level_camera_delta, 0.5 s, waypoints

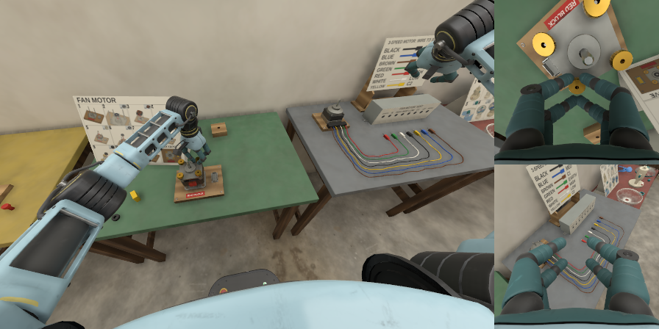R 518 203 495, 58 57 58, 71 0 -71, 28, tips 18 -22 131, 19 22 131, -19 22 131, -19 -23 131. L -192 507 424, 0 100 -1, -91 0 41, 7, tips 20 11 128, 19 -12 129, -19 -4 126, -19 5 126. Base. Camera 1445, 0 79 61, 100 0 0

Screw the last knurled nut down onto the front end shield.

R500501502500500500499t500500500i500500500m500500500r500501500 L509498503501548500494t499480489i500530480m500525482r500475482 B500500500
